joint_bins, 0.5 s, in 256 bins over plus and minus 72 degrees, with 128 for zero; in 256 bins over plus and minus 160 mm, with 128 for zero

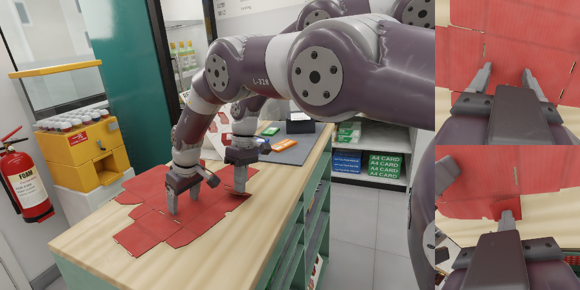R joints -9 60 15 65 25 39 -9, 556 -47 31, 1 27 -96, -2 -96 -27, 0. L joints -12 75 3 55 -8 28 18, 662 80 19, 33 0 -94, -1 -100 0, 69. Torso joints 784. Base. Camera 117 446 432, 67 -65 -37, -73 -67 -14

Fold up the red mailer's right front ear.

131 120 127 134 118 131 134 0 128 128 128 128 128 128 128 190 128 128 128 128
